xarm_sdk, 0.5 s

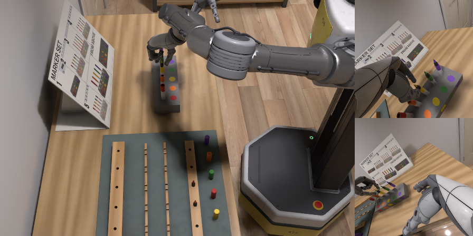R 526 -187 139, -2 90 -43, 91 -16 -38, 104, tips 9 -10 133, 25 112 135, 6 113 135, -11 113 131. L 653 64 144, 0 0 -100, -98 19 0, 9, tips 16 -32 134, 17 -69 135, 7 -47 77, -11 -44 69. Base. Camera 460 1104 1145, 8 -62 -78, -99 -13 0
right.set_servo_cartesian([526.3, -187.3, 139.2, -138.4, -55.3, 43.8])
right.set_gripper_position(850)
right.move_thumb(8.8, -10.0, 133.1)
right.move_index(24.8, 112.3, 134.9)
right.move_middle(6.5, 112.7, 135.3)
right.move_ring(-11.4, 113.1, 131.3)
left.set_servo_cartesian([652.9, 64.2, 144.3, -179.8, -0.1, -101.1])
left.set_gripper_position(76)
left.move_thumb(15.6, -32.2, 134.0)
left.move_index(16.8, -68.6, 134.8)
left.move_middle(6.8, -46.8, 76.8)
left.move_ring(-10.6, -43.6, 68.9)
base.move(0.0, 0.0, 0.0)

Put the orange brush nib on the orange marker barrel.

right.set_servo_cartesian([526.3, -187.4, 139.1, -138.5, -55.3, 44.0])
right.move_index(24.9, 112.2, 134.9)
right.move_middle(6.5, 112.7, 135.4)
right.move_ring(-11.4, 113.0, 131.4)
left.set_servo_cartesian([638.1, 108.7, 183.5, -179.7, 0.0, -98.9])
left.set_gripper_position(77)
left.move_thumb(15.3, -32.0, 133.8)
left.move_index(16.7, -68.6, 135.7)
left.move_middle(6.9, -46.7, 79.7)
left.move_ring(-10.6, -43.6, 71.2)
